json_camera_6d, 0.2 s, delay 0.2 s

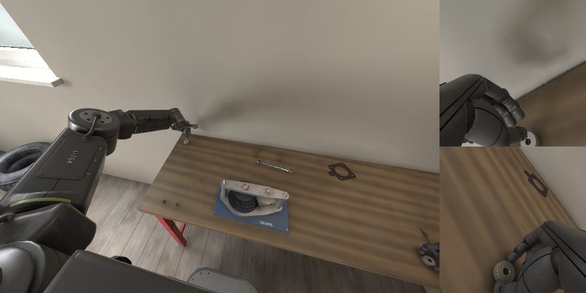R 658 353 476, 0 69 72, -20 -71 68, 16, tips 13 19 104, 13 60 105, 5 37 62, -8 34 56, -18 33 50. L -172 -61 817, 0 69 72, 3 72 -69, 7, tips 13 -30 105, 20 -50 105, 5 -49 105, -8 -34 56, -18 -33 50. Base. Camera 1425, 0 -69 -72
{"right": {"position": [0.658, 0.353, 0.476], "rotation": [-0.980, 0.145, -0.136, -0.198, -0.705, 0.681], "gripper": 0.016, "thumb": [0.013, 0.019, 0.104], "index": [0.013, 0.060, 0.105], "middle": [0.005, 0.037, 0.062], "ring": [-0.008, 0.034, 0.056], "little": [-0.018, 0.033, 0.050]}, "left": {"position": [-0.172, -0.061, 0.817], "rotation": [1.000, -0.022, 0.022, 0.031, 0.723, -0.690], "gripper": 0.007, "thumb": [0.013, -0.030, 0.105], "index": [0.020, -0.050, 0.105], "middle": [0.005, -0.049, 0.105], "ring": [-0.008, -0.034, 0.056], "little": [-0.018, -0.033, 0.050]}, "base": [0.000, 0.000, 0.000]}

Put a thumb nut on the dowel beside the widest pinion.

{"right": {"position": [0.657, 0.355, 0.477], "rotation": [-0.980, 0.144, -0.135, -0.198, -0.705, 0.681], "gripper": 0.009, "thumb": [0.013, 0.023, 0.104], "index": [0.013, 0.056, 0.105], "middle": [0.005, 0.037, 0.063], "ring": [-0.008, 0.034, 0.056], "little": [-0.018, 0.033, 0.051]}, "left": {"position": [-0.172, -0.061, 0.817], "rotation": [1.000, -0.022, 0.022, 0.031, 0.723, -0.690], "gripper": 0.007, "thumb": [0.012, -0.030, 0.104], "index": [0.020, -0.050, 0.105], "middle": [0.005, -0.049, 0.105], "ring": [-0.008, -0.034, 0.056], "little": [-0.018, -0.032, 0.049]}, "base": [0.000, 0.000, 0.000]}
